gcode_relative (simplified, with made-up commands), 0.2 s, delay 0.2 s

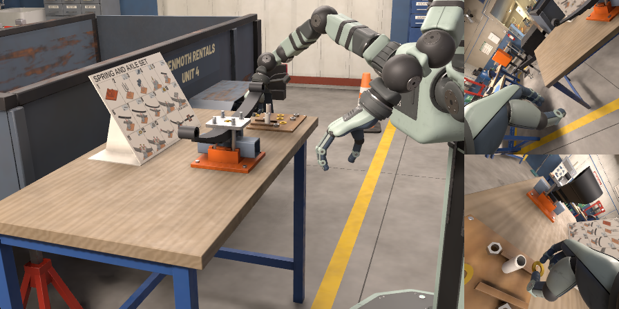R 431 -528 841, 1 1 -100, 69 72 1, 11, tips 14 22 91, 15 54 92, 5 38 54, -8 35 48. L 433 379 999, 0 0 -100, -97 25 0, 40, tips 37 -22 103, 17 -75 105, 6 -75 107, -11 -74 102. Base. Camera 791 1357 1388, -13 -93 -34, -99 15 -3

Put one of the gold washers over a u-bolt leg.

T1 G91 G1 X0.5 Y0.0 Z9.9 A0.0 B0.0 C0.0 S0.0
T2 G91 G1 X0.0 Y0.0 Z0.0 A0.0 B0.0 C0.0 S39.9
